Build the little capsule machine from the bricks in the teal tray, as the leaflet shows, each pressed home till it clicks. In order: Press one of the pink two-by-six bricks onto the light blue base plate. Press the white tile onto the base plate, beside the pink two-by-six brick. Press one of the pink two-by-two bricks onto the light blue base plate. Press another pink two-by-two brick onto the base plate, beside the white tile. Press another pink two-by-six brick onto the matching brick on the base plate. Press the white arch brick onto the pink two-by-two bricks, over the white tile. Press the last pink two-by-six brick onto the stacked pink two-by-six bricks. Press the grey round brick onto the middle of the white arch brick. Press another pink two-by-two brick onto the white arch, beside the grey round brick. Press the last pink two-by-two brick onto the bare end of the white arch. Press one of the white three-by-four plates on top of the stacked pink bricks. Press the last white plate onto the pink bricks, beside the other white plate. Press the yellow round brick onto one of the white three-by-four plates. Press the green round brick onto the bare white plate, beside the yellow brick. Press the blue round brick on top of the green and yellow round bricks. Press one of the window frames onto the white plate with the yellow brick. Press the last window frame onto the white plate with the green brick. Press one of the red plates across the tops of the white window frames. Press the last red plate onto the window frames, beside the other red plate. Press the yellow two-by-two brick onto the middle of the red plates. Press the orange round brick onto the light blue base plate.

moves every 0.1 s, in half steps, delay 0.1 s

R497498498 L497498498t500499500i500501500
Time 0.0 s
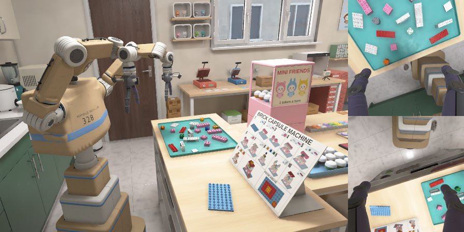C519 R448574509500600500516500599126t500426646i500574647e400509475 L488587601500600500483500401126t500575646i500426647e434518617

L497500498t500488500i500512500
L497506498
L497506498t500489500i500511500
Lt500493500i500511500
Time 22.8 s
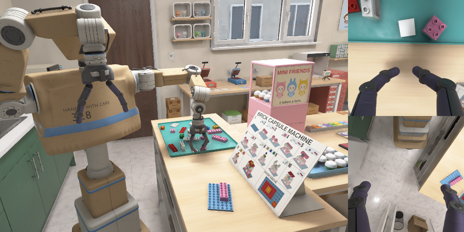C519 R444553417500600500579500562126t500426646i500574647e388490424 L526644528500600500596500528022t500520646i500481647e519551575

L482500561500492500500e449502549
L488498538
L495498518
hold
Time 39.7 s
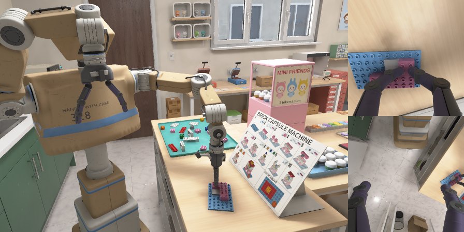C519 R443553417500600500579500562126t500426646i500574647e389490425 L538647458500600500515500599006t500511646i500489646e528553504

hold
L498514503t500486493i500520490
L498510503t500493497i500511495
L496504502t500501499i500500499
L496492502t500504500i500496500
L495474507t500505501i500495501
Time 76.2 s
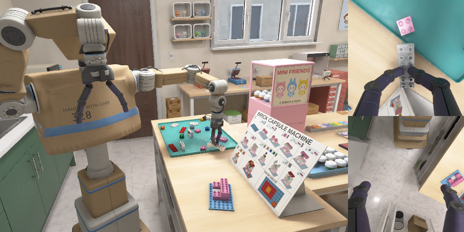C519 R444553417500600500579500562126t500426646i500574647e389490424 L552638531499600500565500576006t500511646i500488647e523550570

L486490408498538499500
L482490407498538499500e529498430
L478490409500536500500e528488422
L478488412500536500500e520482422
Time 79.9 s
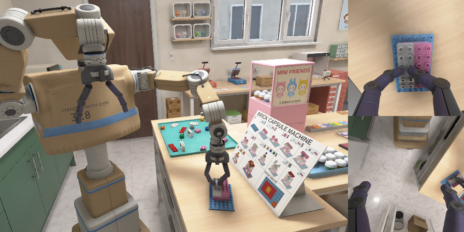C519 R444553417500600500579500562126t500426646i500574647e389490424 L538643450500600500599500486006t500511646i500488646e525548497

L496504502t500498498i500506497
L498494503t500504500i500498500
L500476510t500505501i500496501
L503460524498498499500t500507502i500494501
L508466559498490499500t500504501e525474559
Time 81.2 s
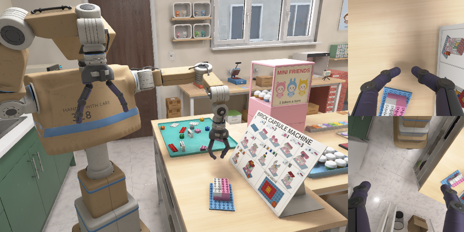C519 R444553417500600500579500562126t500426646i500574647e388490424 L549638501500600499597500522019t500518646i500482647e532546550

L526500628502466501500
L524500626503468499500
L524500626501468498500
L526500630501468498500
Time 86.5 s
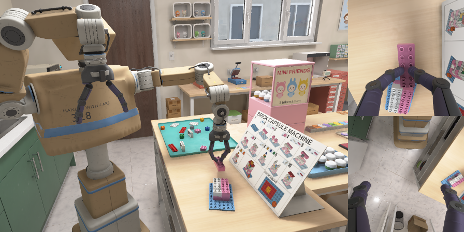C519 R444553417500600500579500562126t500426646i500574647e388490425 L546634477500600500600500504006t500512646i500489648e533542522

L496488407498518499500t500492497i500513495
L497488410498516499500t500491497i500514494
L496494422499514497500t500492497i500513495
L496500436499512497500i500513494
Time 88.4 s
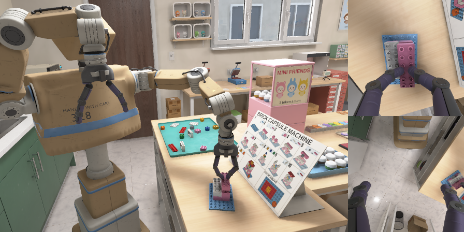C519 R444553417500600500579500562126t500426646i500574647e388490425 L545635449500600501599500485006t500512647i500489648e524545495

L498502503
L498502503
L496504502
L496506502
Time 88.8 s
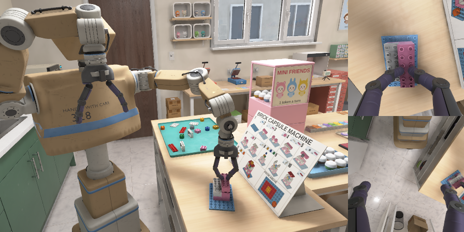C519 R444553417500600500579500562126t500426646i500574647e388490425 L546636449500600501599500485006t500512647i500489648e524546495

L496510502t500491496i500514494
L496520502t500490495i500516493
L496530502t500488495i500518492
L496530502t500486494i500520490
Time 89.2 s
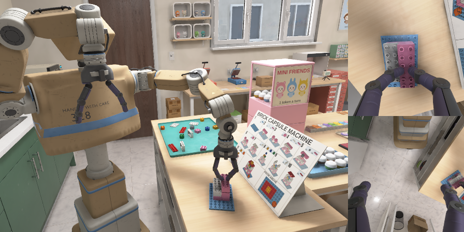C519 R443553418500600500579500562126t500426646i500574647e389490425 L545637449501600500599499485006t500512646i500489647e523547494

Lt500485493i500522489
Lt500483493i500524489
hold
Lt500484493
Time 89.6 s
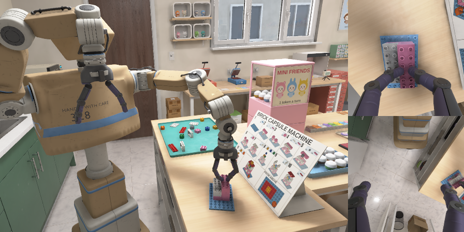C519 R443553417500600500579500562126t500426646i500574647e389490425 L546638449501600500599499485006t500512646i500489646e523547494

L496520502t500489495i500518492
L496516502t500497499i500506498
L496506502t500504500i500497500
L496494502t500505501i500495501
L496476509t500505501
L495462525t500507501i500494501
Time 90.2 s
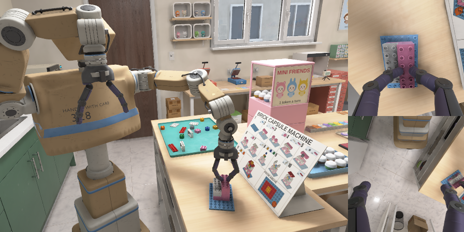C519 R444553417500600500579500562126t500426646i500574647e389490425 L546637449500600501599500485012t500515646i500486646e523547494

L493470563500496500500t500503500i500497500
L494486600500492500500t500501500
L494502617500490500500t500499500e534496609
L494508625502488501500e527500616
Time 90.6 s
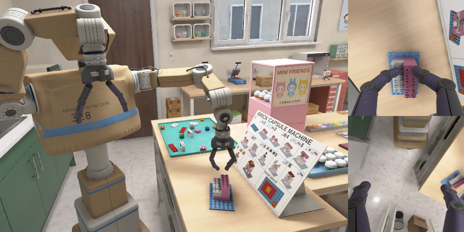C519 R444553418500600500579500562126t500426646i500574647e388490425 L545633465501600500599499489019t500519646i500482647e530543510

L489510628502486501500e515506618
L486510625502484501500
L482510624502484501500
L477510628501484503500
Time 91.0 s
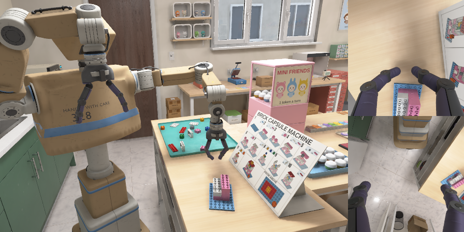C519 R444553417500600500579500562126t500426646i500574647e388490425 L543636496501600501600499501019t500518646i500482647e533545543

L475508624501484503500
L475508624502482501500
L475508624502482501500
L474508625502482501500
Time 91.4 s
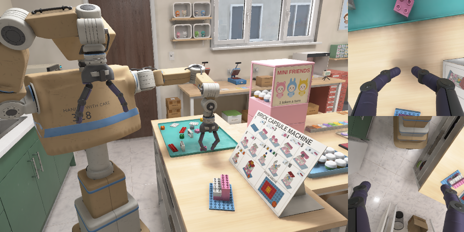C519 R444553417500600500579500562126t500426646i500574647e388490424 L538638520501600500599499513019t500518646i500482647e527549564

L475506627500482500500e426516600
L478504626500482500500e418496589
Re505500496 L485500626502482501500e423470573
L491498628503482499500e427460556
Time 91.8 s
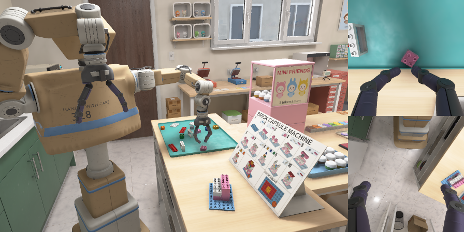C519 R444553417500600500579500562126t500426646i500574647e388490424 L534640548500600500597500526019t500518646i500482647e509552586

L494496627501482498500
L494496625500484500500
L491496625500484500500
L490498627501484498500
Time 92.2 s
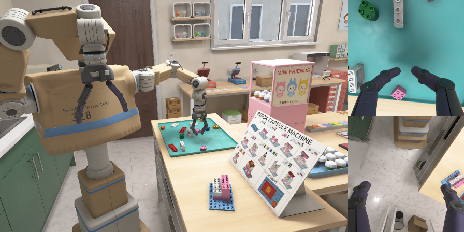C519 R444553417500600500579500562126t500426646i500574647e389490424 L532640576499600500592501538019t500518646i500482647e493545597

L487498627501484498500e460494516
L483496627503484499500e470500511
L479496624503484499500
L477498621501486498500
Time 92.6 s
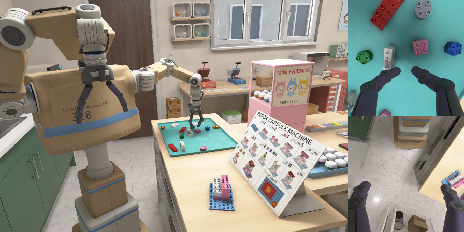C519 R444553417500600500579500562126t500426646i500574647e389490424 L529640607499600500586501550019t500518646i500482647e483542601

L479498607500490500500
L481496587502492501500
L487496561503494499500
L491496538
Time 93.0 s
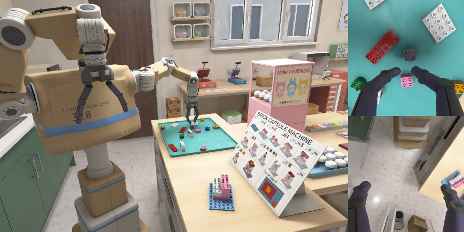C519 R444553417500600500579500562126t500426646i500574647e389490424 L525640627499600500583501556019t500518646i500482647e485543601

L493496517
hold
L497498501
hold
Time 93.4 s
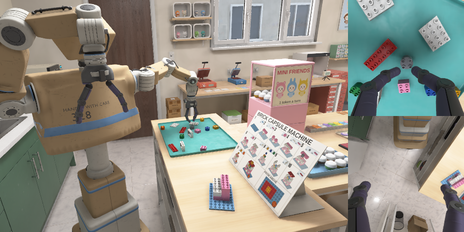C519 R444553417500600500579500562126t500426646i500574647e389490424 L525640629499600500583500556019t500518646i500482647e485543601

hold
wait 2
L497496498
L497498498
L497498498
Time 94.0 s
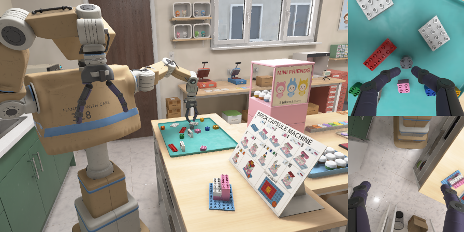C519 R444553417500600500579500562126t500426646i500574647e389490424 L525640629499600500583500556019t500518646i500482647e485543601

hold
hold
L497512498498498499500
L497526498
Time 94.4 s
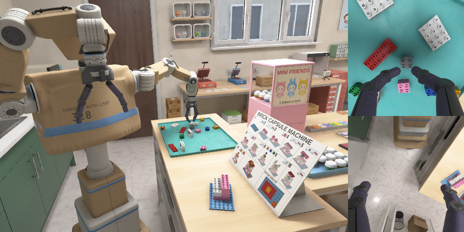C519 R444553417500600500579500562126t500426646i500574647e389490424 L525640628499600500583500556019t500518646i500482647e485543601

L498528499
L498522499t500495500i500505500
L498514499
L497508498t500495500i500505500
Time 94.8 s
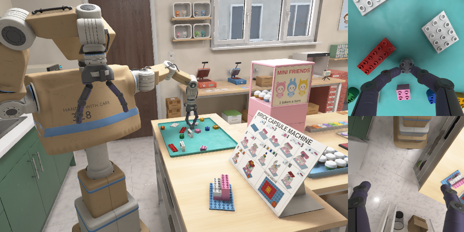C519 R444553417500600500579500562126t500426646i500574647e389490424 L525647628500600500582501557014t500515646i500484647e486547600

L496502499t500495500i500505500
Lt500495500i500505500
Lt500495500i500505500
Li500501500
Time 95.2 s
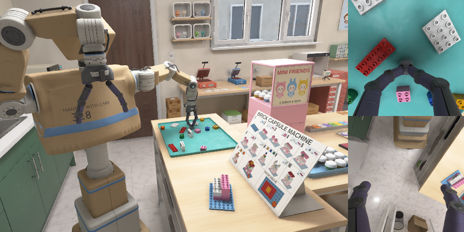C519 R444553417500600500579500562126t500426646i500574647e389490424 L525648628500600500582500557006t500511647i500488648e487548600

Lt500494497i500510496
Lt500488494i500518491
L497496498t500484491i500525487
L497484498
L498470496t500484492
L501456481
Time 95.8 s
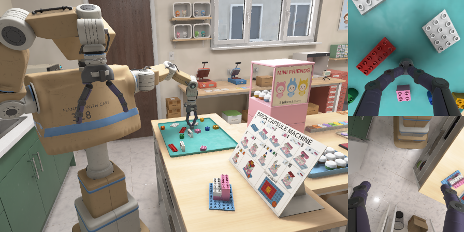C519 R444553417500600500579500562126t500426646i500574647e389490424 L525647628500600500582500557006t500510646i500488648e486547600

L502450462500504500500e482472505
L504458442500506500500
L506470429498506499500
L508482422498508499500
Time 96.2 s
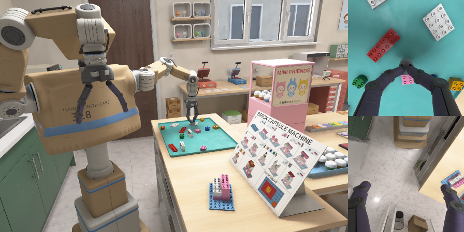C519 R444553417500600500579500562126t500426646i500574647e389490424 L526638620500600501584500555006t500510646i500488648e482541602

L510490422499508502500
L509496421499508502500
L510498419498508499500
L508500422498510499500e518512495
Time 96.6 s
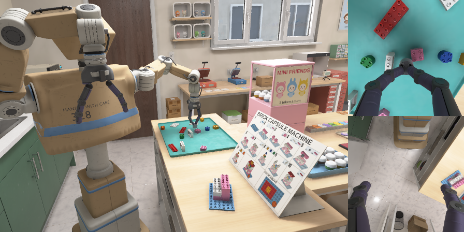C519 R444553417500600500579500562126t500426646i500574647e389490424 L529635603500600501587500550006t500510646i500488648e481539601

L507500420499510502500e523512494
L510500419497510501500e531512490
L509500421499510502500e539512486
L509500421500510500500
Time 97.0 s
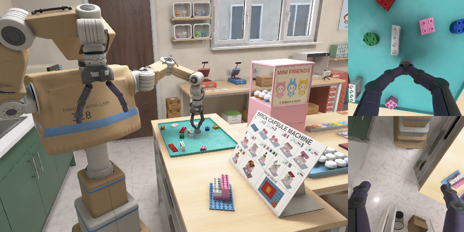C519 R444553417500600500579500562126t500426646i500574647e389490424 L531636586500600500590500544006t500510646i500488648e486541600

L509500421498510499500
L510500419498510499500e549500475
L508500422500510500500e552498471
L507500420499512502500
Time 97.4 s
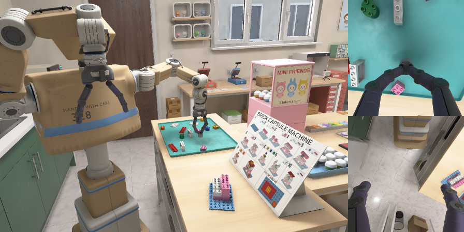C519 R444553417500600500579500562126t500426646i500574647e389490424 L534637569501600500593499537006t500510646i500488648e495542596

L509500421497512501500
L509500421497512501500
L509500421500512500500
L509498421500512500500
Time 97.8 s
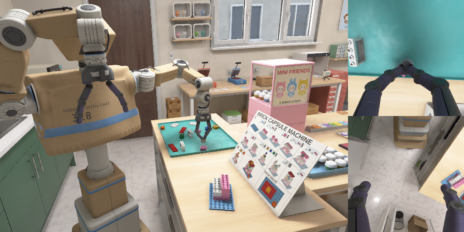C519 R444553417500600500579500562126t500426646i500574647e389490425 L537637551500600500596500528006t500510646i500488648e507544589

L508498422500510500500
L507500420498510499500
L506498421498512499500
L505496419500512500500
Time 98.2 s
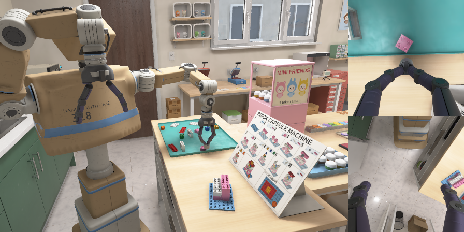C519 R444553417500600500579500562126t500426646i500574647e389490425 L539638534500600500598500520006t500510646i500488648e518548578

L506496421500510500500e542514432
L504494420498510499500e539508430
L502492421499512497500e532506430
L500492420501512498500e530506421
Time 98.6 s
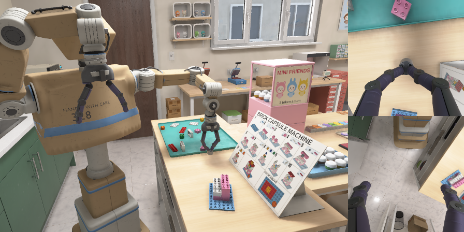C519 R444553417500600500579500562126t500426646i500574647e388490424 L541638514500600500599500511006t500510646i500488648e528552559

L499490421500510500500e525494425
L496488422498510499500e521484424
L497486420498510499500e519480420
L493486422500510500500e513476419
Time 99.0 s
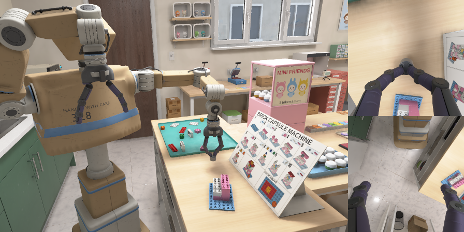C519 R444553417500600500579500562126t500426646i500574647e388490424 L541636496500600500600500502006t500510646i500488648e533549543

L492484421500510500500e508474418
L490482423498510499500e500468420
Re504502505 L489480424498508499500e494468421
L488480423498508499500e489472422
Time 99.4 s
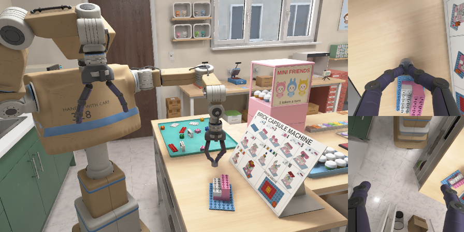C519 R444553417500600500579500562126t500426646i500574647e388489422 L541634481500600500600500496006t500510646i500488648e534544529

L489478424500508500500
L489476424500508500500
L486480425498508499500
L487486435498506499500
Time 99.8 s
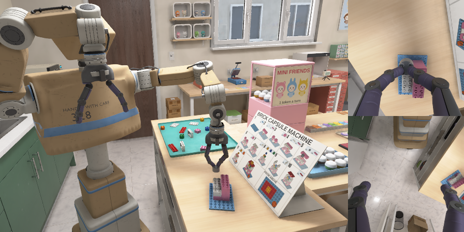C519 R444553417500600500579500562126t500426646i500574647e388490424 L539630464499600500599501490006t500510646i500488648e531540513

L489492446498506499500
L492502463
L493506478
L497504491501502498500
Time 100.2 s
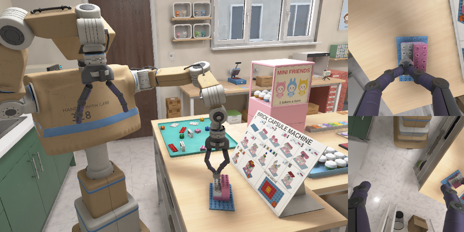C519 R444553417500600500579500562126t500426646i500574647e388490424 L537629451500600500599500486006t500510646i500488648e526540500

hold
hold
hold
hold
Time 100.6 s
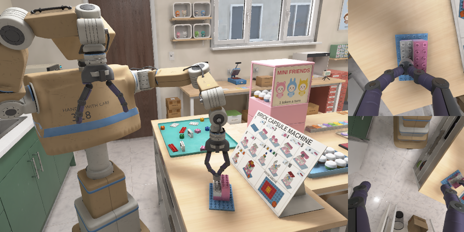C519 R444553417500600500579500562126t500426646i500574647e388490424 L537630450500600500599500485006t500510646i500488648e526540499

hold
L496496502
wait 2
L498506503499500502500
L498514506499500504500
L499520504499500504500
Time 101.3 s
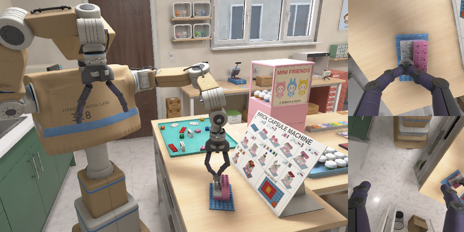C519 R444553417500600500579500562126t500426646i500574647e388490424 L538631451499600500599501485006t500510646i500488648e526541500

L500520500
L500514500
L497508501
L496504502
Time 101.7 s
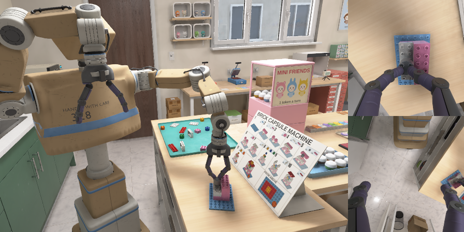C519 R444553417500600500579500562126t500426646i500574647e388490424 L538635451498600500599502485006t500510646i500488648e526544499

L496506502
L497514501
L497520501
L496518502
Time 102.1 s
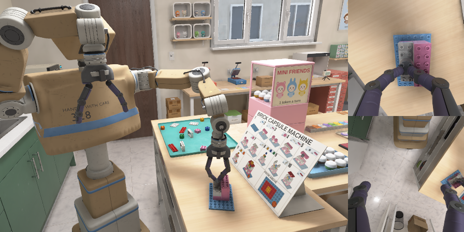C519 R444553417500600500579500562126t500426646i500574647e388490424 L538637451498600499599502485006t500510646i500488648e526545499

L496514502
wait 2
L496512502i500524488
L496510502t500489495i500518491
L496502502t500499498i500507496
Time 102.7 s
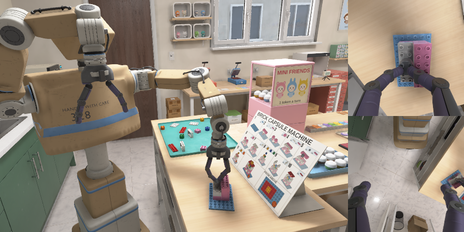C519 R444553417500600500579500562126t500426646i500574647e389490424 L538637451498600499599502485006t500510646i500488647e526546498

L495494504t500505500i500498499
L496478509t500506501i500497500
L495462521498500499500t500508501i500494500
L496468555498502499500t500504500
